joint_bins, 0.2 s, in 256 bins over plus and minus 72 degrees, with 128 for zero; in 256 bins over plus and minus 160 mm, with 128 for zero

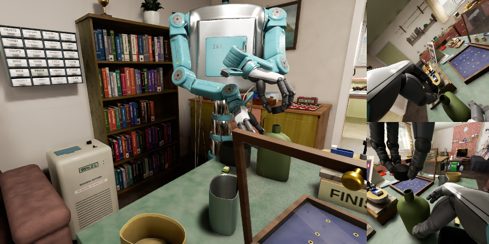R joints 28 -2 -56 66 -27 -43 119, 523 80 125, 34 62 -71, 88 -48 0, 76, tips 15 1 125, 21 92 126, 4 92 125. L joints 40 -4 -47 74 -32 -104 84, 544 112 234, 20 24 -95, -61 -73 -31, 26, tips 15 -26 124, 21 -66 125, 4 -67 125. Torso joints 411. Base. Camera 1166 -112 350, -96 -10 -25, -10 99 -3

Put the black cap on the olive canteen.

136 121 120 108 123 134 144 164 128 133 128 128 124 128 128 125 128 128 128 128 128 128 128 128 29 128 128 128 128 128 128 128 128 128 128 128 128 128
